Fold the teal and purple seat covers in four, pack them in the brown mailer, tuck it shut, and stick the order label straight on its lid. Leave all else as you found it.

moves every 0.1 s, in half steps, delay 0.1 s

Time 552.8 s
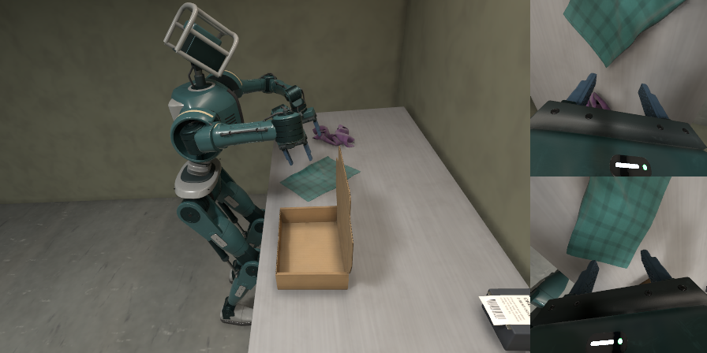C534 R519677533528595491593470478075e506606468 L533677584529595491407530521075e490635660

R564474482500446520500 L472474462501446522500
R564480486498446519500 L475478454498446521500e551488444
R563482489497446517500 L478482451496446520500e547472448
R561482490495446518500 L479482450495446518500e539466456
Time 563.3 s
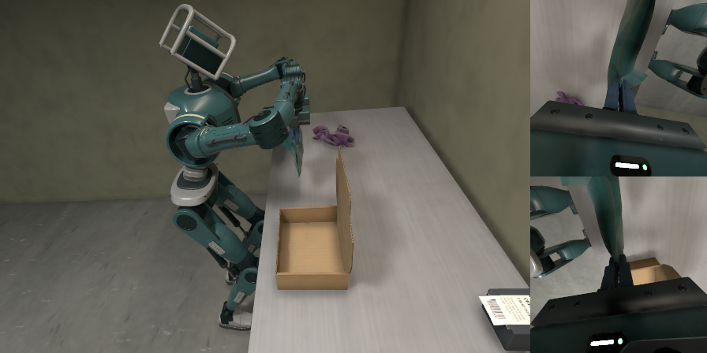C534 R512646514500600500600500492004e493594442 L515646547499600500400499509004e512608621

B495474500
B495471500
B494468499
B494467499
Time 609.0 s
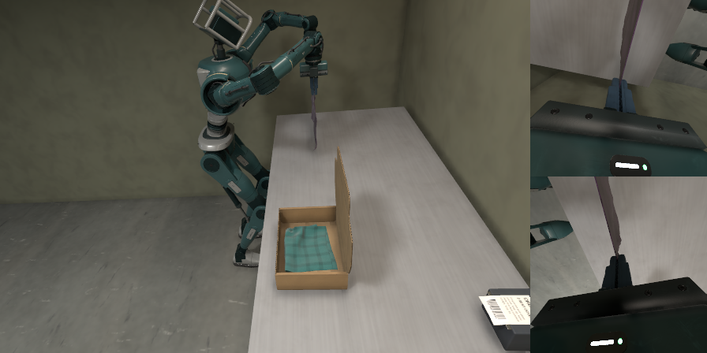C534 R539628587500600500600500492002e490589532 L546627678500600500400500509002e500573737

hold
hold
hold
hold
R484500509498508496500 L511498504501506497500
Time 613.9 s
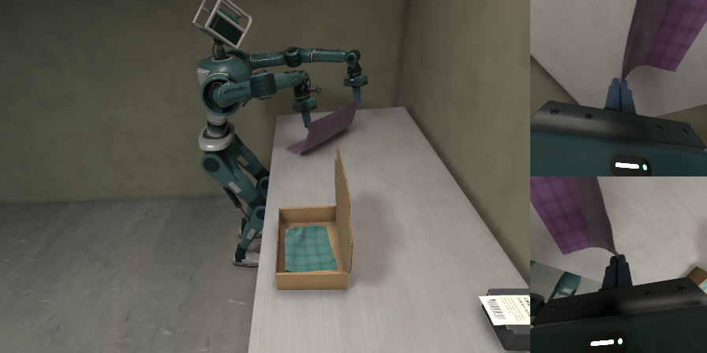C534 R530666585512598486563481424002e489593528 L600666643513598486437519575002e525611684

R478546510486500489500e526504523 L477546508484502490500e506490590
R474554514485500487500e537508534 L472552511482502489500
R471552522483500488500 L469554519483502488500
R469548529483500488500 L468550526483502488500
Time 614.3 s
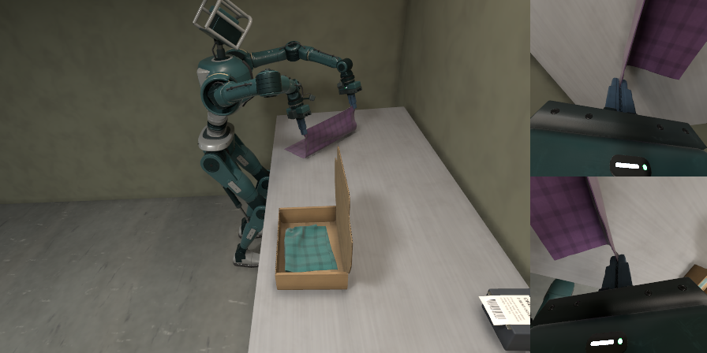C534 R526676587520595476561469427002e495594534 L595675646520595476439531573002e526609704

R467544533485500487500 L468544530483504488500
R465540538485500487500 L467540535483504488500
R467538539486502489500 L469538534484502490500
R468538536486502489500 L469538534486502489500
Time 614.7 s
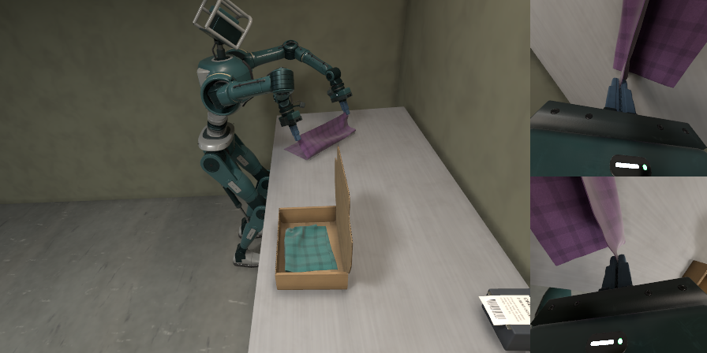C534 R518685594529589465557454432002e507598549 L588685652529589465444545569002e523611722

R471536533487500491500 L471536533487502491500e478506552
R471534533490500492500 L473534532488500492500e481506541
R475532531490500493500 L476530529490500493500e481514540
R477530528493500494500 L477530526493500494500e483518534
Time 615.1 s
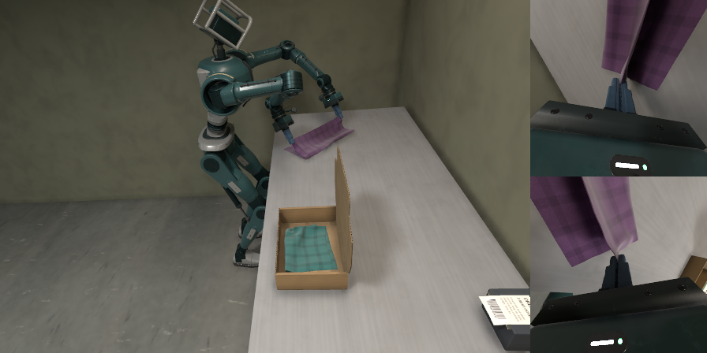C534 R511694603536582456552443437002e517609571 L581694660536582456448557564002e517615736

R478528525493500494500 L478530525493500494500e486514526
R479526523493500494500 L480528524493502494500e486514526
R481526522494500496500 L481526522494502496500
R484522518496500495500 L484520518496500495500e481530526
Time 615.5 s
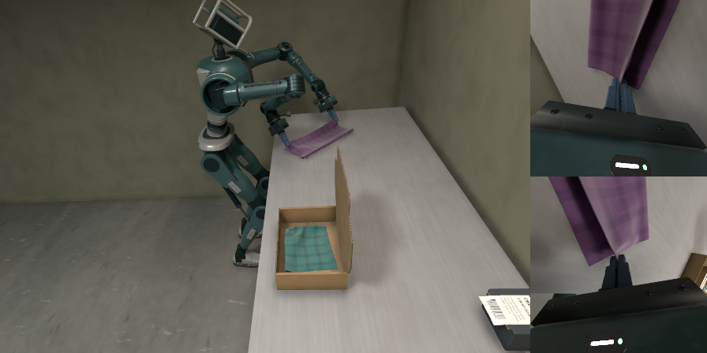C534 R507700608540578452550438440002e518615580 L577700665539579452451562561002e515617740

R493512510 L492512510e485526520
hold
R500500500
hold
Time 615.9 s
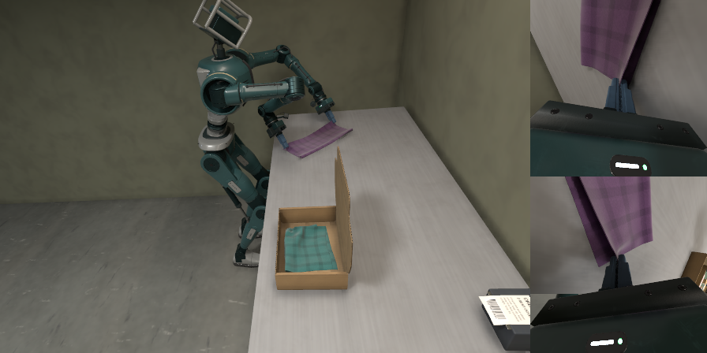C534 R505702610541577451548436441002e518619586 L575702668540577450452564560002e512621744

hold
R500500500498500501523 L500500500498500501523
hold
L500500500500500500500
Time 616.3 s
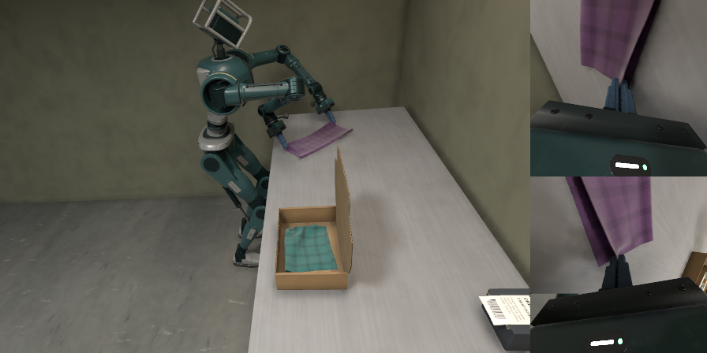C534 R505703610541577450549436441003e518619586 L575702667540577450452564560008e512621744

hold
L500500500
hold
R498498501 L499498503
R492486510 L492488510
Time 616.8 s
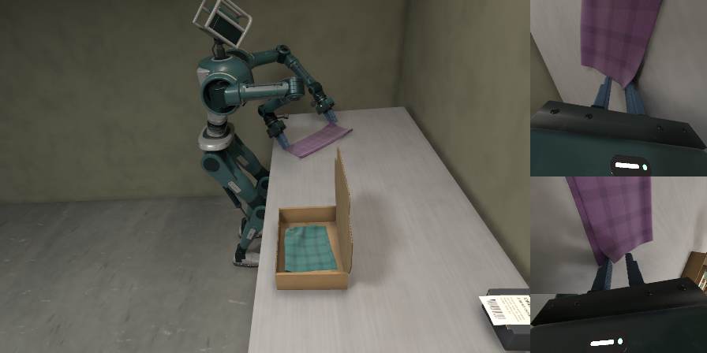C534 R505703610541576450549436441025e518619586 L575702668540577450452564560025e512621744

R483476521 L483478521
R477470528500502500500 L476472529500498500500
R477470528 L477472526
R485482516 L485482516
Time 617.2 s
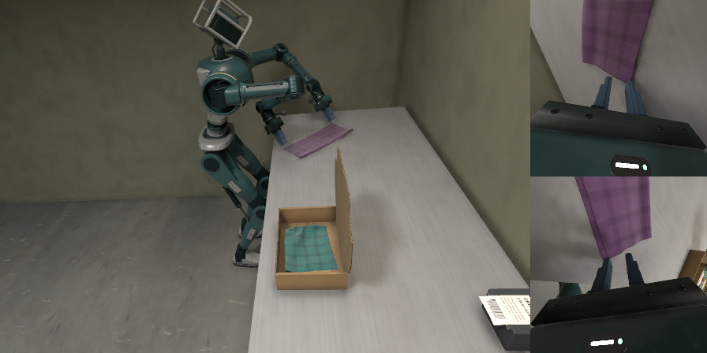C534 R502698614541577450548436441025e518618589 L572698672541577450452564559025e508619749

hold
R500500500
hold
R504498498501498502540 L498500501499498503540
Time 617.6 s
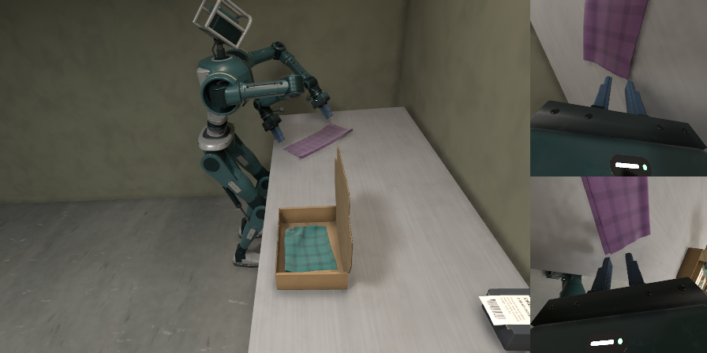C534 R500696616540577450548436441025e518618591 L570696674541577450451564560025e506618751

R525488488503486507540 L486488502503486507540
R550476475508472514540 L473474503508472512540
R568464465511462519540e487420385 L464462503510462517539
R578458460512456521500e468414367 L459456506510456522500e499470498
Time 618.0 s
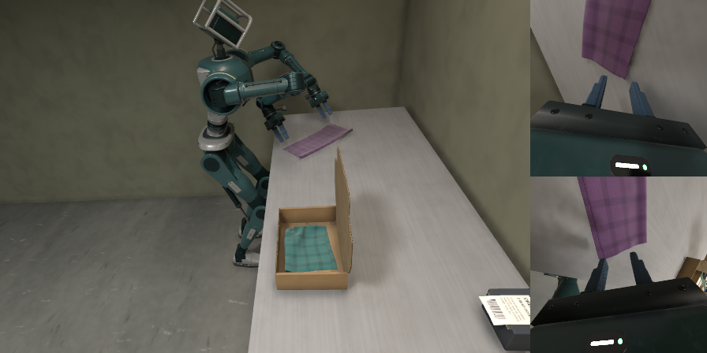C534 R506693614541580457558440445044e518612582 L567693674541580457442560555045e505616752

R582454458513452523500 L452454506513452523500
R584452457513450525500 L450452505513450525500
R582454458513450525500 L449454503512450525500
R584454462511448524500 L447454500512448525500
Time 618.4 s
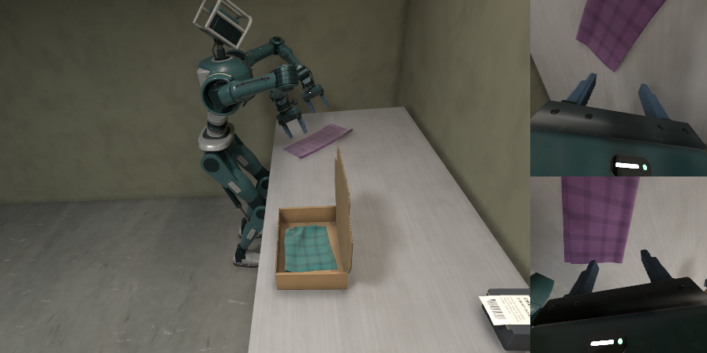C534 R523683605537590478583458464075e508596552 L556683675538590478417543535075e505610751

R581458474508446523500 L450458486510446526500
R576464489505444522500 L453464469505446526500e533464448
R570472510501444522500 L460472450500446524500e537470437
R564478526496444520500 L467478436496446520500e537480432
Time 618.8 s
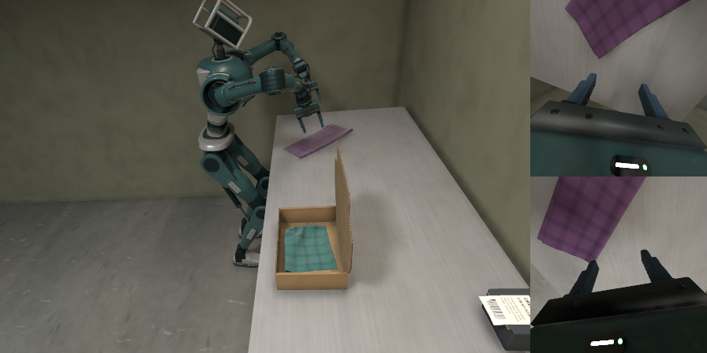C534 R542673600522597499597478503075e499593538 L544673671523597498403523496075e513601740

R560480534495442518500 L468482429494444520500e536486429
R558482535494444516500 L471482427493446519500
R552484533494450516500 L473484431494450516500
R546486529495456513500 L477486440496456515500
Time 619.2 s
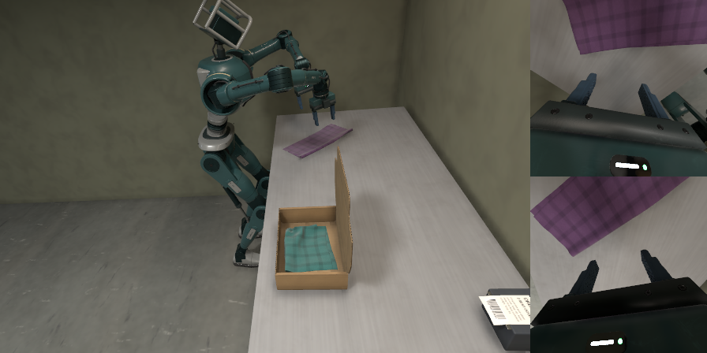C534 R554670606509600502591491540075e505595547 L538669657510600501409509460075e518599728

R537490523496464511500 L482488451495464513500
R526492514497474508500 L487492466497474508500
R514496507499486503500 L493496484497488503500
R503498503
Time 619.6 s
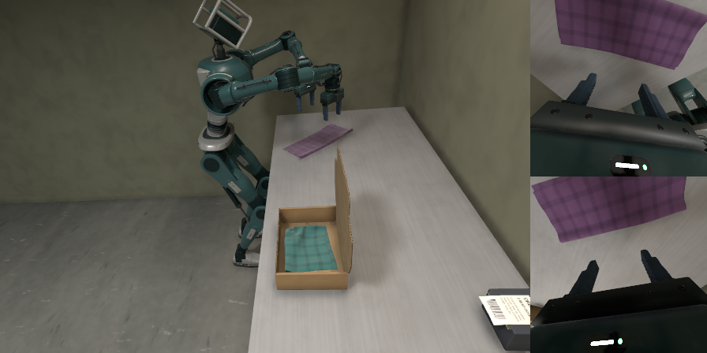C534 R563667612499600500577501564075e512599558 L534667646500600500423500436075e522598719

hold
hold
R495522504503500503500e503508501 L505522491497500497500
R488546512507498506500e504522500 L511546480492498493500e508516488
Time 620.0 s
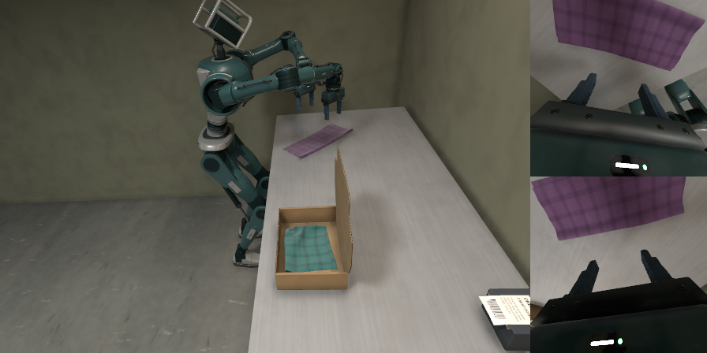C534 R563667612499600500576500565075e512600558 L534667646500600499424499436075e522599719

R481570517510498508500e507540497 L515570471489496490500
R478584519514498511500e506550495 L518584468488496488500
R476590520514496511500e509558500 L517590466487496486500
R478590519513496509500e508558503 L516590468486498489500
